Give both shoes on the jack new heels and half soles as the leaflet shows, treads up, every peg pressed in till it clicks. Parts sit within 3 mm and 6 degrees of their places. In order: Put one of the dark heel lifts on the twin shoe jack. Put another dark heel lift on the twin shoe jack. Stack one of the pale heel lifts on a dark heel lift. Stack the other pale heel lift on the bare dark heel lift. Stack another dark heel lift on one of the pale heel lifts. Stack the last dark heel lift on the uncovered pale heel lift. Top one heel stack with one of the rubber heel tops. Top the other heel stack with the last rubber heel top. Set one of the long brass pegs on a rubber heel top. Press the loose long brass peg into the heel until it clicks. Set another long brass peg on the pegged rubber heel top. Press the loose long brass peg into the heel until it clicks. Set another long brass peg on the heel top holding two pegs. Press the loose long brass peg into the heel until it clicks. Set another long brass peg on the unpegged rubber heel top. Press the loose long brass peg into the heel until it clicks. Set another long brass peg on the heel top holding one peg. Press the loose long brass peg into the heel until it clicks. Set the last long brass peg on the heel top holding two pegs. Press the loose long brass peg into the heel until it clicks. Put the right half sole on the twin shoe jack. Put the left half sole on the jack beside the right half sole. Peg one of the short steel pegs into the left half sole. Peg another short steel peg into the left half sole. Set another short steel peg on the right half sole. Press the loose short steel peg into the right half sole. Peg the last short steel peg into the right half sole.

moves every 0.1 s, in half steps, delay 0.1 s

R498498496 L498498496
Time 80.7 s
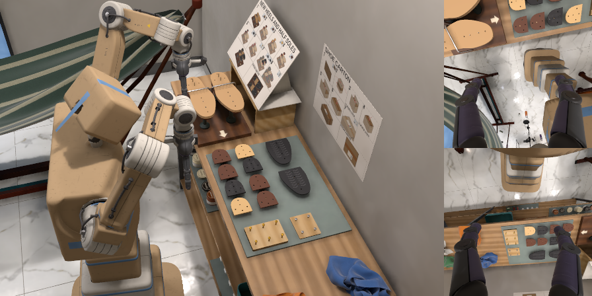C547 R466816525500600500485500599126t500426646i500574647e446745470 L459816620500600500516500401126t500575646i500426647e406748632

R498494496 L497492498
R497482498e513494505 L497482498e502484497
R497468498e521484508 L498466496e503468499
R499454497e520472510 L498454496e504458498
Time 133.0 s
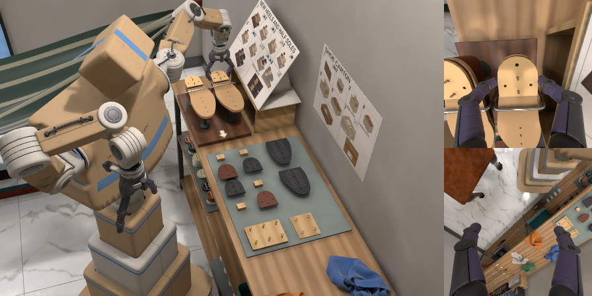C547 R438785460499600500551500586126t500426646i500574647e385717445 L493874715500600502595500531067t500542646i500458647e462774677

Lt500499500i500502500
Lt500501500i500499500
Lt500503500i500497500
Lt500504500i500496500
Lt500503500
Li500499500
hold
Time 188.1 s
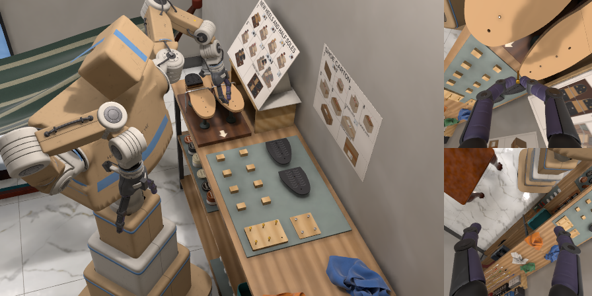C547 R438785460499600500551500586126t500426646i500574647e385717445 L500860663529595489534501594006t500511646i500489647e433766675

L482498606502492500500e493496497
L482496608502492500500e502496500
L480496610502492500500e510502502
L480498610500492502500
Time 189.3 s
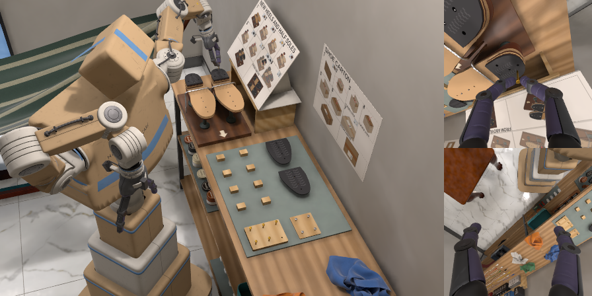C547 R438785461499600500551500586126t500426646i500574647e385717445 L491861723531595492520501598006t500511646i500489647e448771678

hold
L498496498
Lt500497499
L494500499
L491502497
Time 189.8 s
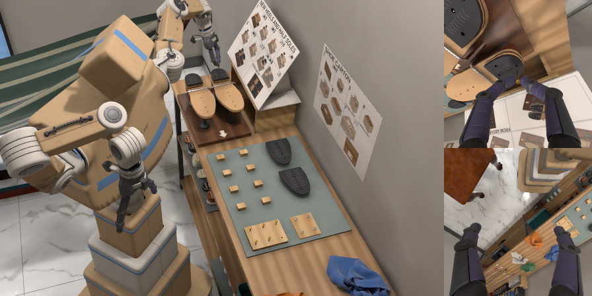C547 R438785460499600500551500586126t500426646i500574647e385717445 L491861723530595493520501598006t500511646i500489647e448771678

L490502498
L490504498
L494504499
L498504498
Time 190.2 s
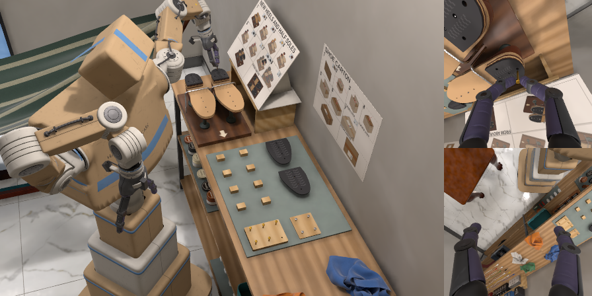C547 R438785460499600500551500586126t500426646i500574647e385717445 L490862723530595493520501598006t500511646i500489647e447771678

L500504498
L498506498
L498504498
L498504498
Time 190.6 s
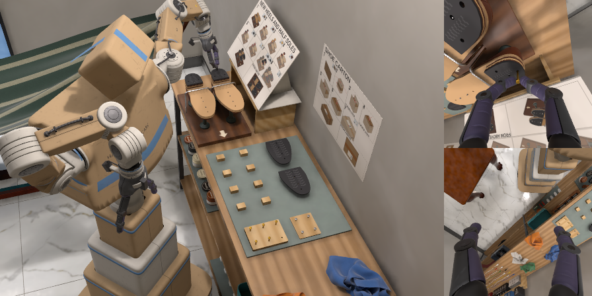C547 R438785461499600500551500586126t500426646i500574647e385717445 L489864723530595493520501598006t500511646i500489647e447773678

L498504498
L498502498
L498500498
hold
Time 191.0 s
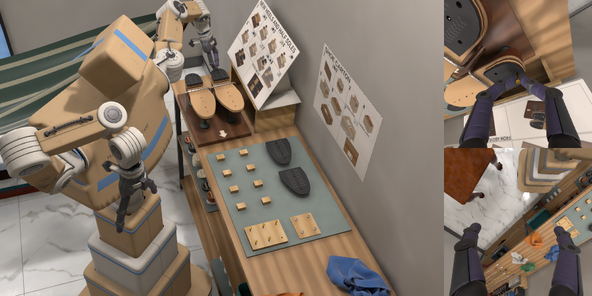C547 R438785460499600500551500586126t500426646i500574647e385717445 L489865723531595493520501598006t500511646i500489647e447774678

hold
hold
hold
L497498496
L497496494
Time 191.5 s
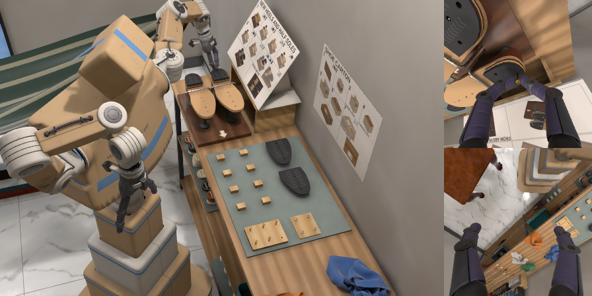C547 R438785460499600500551500586126t500426646i500574647e385717445 L489865723530595493520501598006t500511646i500489647e447774678

hold
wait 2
Lt500498499i500503499
Lt500501500i500501500
Lt500502500i500498500
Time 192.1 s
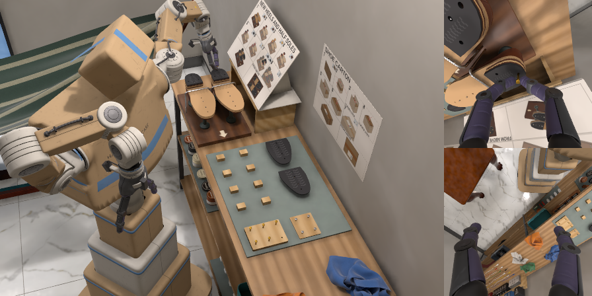C547 R438785461499600500551500586126t500426646i500574647e385717445 L489865722530595493520501598006t500511646i500489647e447773678

Lt500504500i500496500
Li500496500
Lt500503500i500497500
Lt500501500
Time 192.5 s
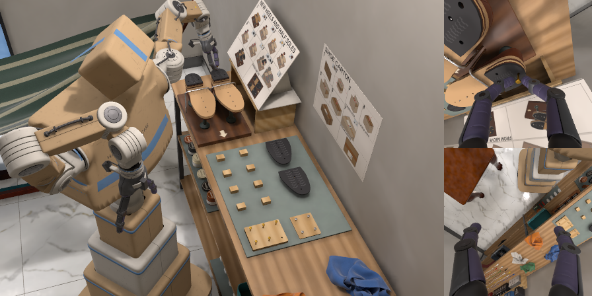C547 R438785460499600500551500586126t500426646i500574647e385717445 L489865722530595493520501598013t500515646i500486647e447773678

hold
L500490498
L500478500
L500476500
L500484500
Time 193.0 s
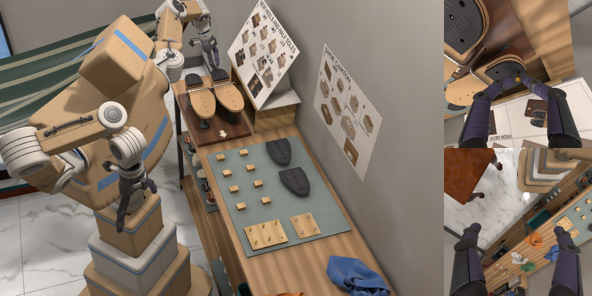C547 R438785461499600500551500586126t500426646i500574647e385717445 L490864722530595493520501598016t500516646i500484647e447772678

hold
hold
hold
Lt500494500i500506500
hold
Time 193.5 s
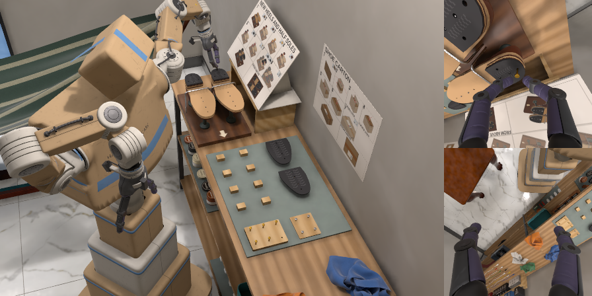C547 R438785461499600500551500586126t500426646i500574647e385717445 L490862723530595493520501598016t500516646i500484647e447771678

Lt500494500i500506500
Lt500494500i500506500
Lt500494500i500506500
Lt500497499i500505498
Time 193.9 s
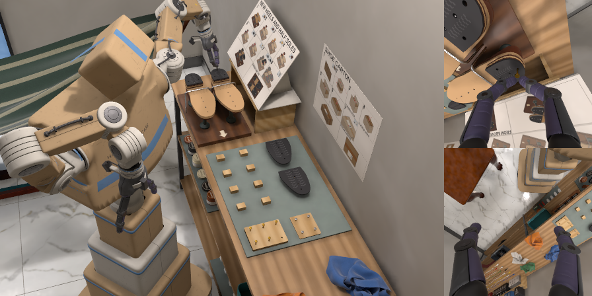C547 R438785460499600500551500586126t500426646i500574647e385717445 L490862723530595493520501598002t500509646i500491647e447771678

L498498498503500508500t500492496i500513494
L499500496506500523500t500491495i500514493
L501502496506500525500t500496499i500507498
L502506498504500516500i500506498
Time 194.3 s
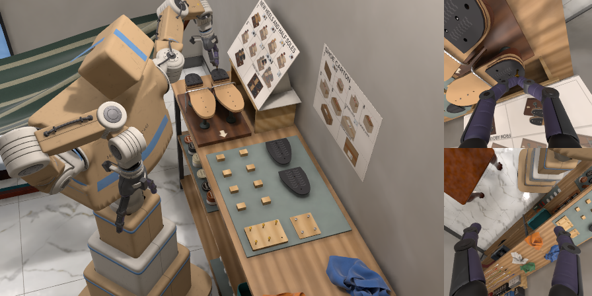C547 R438785461500600500551500586126t500426646i500574647e385717445 L489862723523597495520500598000t500506646i500494647e450770678

L498512500t500497499i500505498
L498516500
L498518500
L498520500
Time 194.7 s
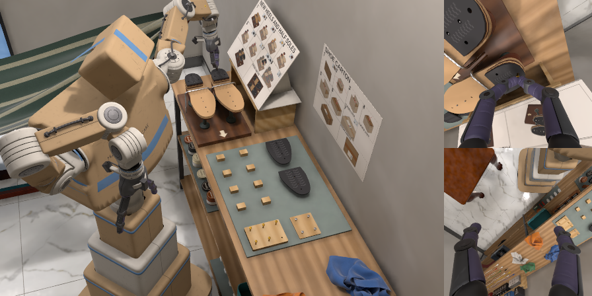C547 R438785460499600500551500586126t500426646i500574647e385717445 L490865723517599497520500598000t500507646i500494646e454771677

L500522500i500504499
L502524500t500494497i500507498
L500520500t500488494i500516493
Lt500483491i500523488
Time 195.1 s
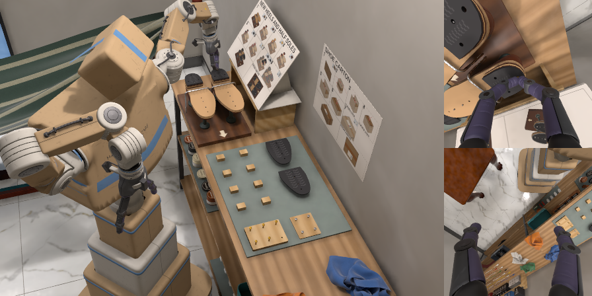C547 R438785460499600500551500586126t500426646i500574647e385717445 L489868723517599497520500598000t500507646i500495645e455773678

L500512500
hold
Lt500483492
L501500492t500485493i500519491
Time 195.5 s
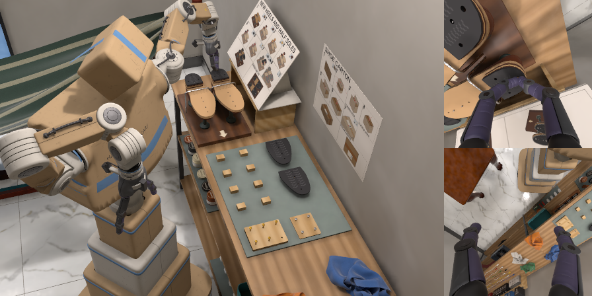C547 R438785460499600500551500586126t500426646i500574647e385717445 L489868722517599497520500598000t500506646i500496644e455774678

L505482477498502498500t500496497i500507497
L510474448498504498500t500508499i500492500
L513478411500506498500t500511500i500486502
L516486388499508496500i500488502
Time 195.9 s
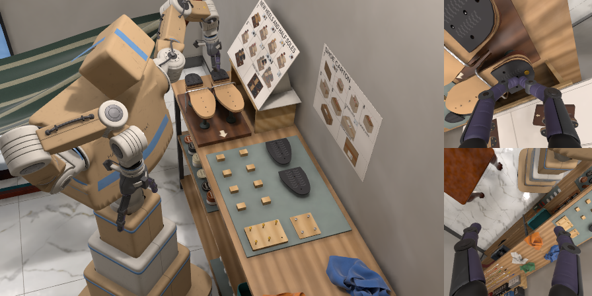C547 R439785461499600500551501586126t500426646i500574647e385717445 L491865716517599496522500598001t500510645i500493645e451769677

L517492382497510496500
L519496384497510496500i500497500e461498496
L519498386497510496500e473508498
L517498388497508496500
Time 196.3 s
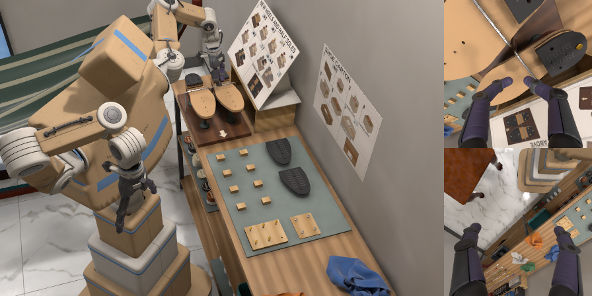C547 R438785460499600500551500586126t500426646i500574647e385717445 L495864691519598496528499596019t500518646i500483647e440765676

L517498386498508498500
L517498384498508498500
L517498384496510499500
L517498388495510497500
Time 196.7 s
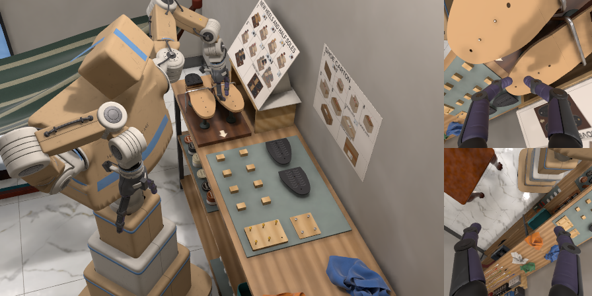C547 R438785460499600500551500586126t500426646i500574647e385716445 L499865667520598494534499594019t500518646i500483646e439766676

L519500388498510498500
L523504387498508498500e566524506
L526510391498508498500
L530514390497510496500
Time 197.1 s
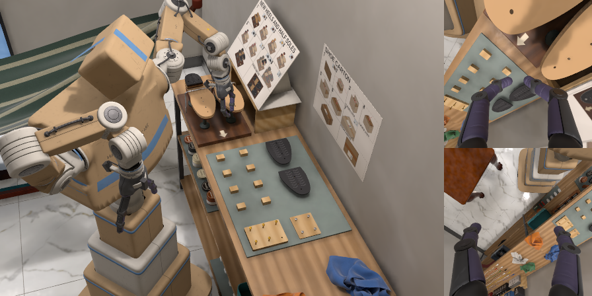C547 R439785460499600500551500586126t500426646i500574647e385717445 L504866644521597492540499592019t500518646i500482646e449769677

L532518392498510498500
L533520398498508498500
L535522398498508498500
L535524398498508498500
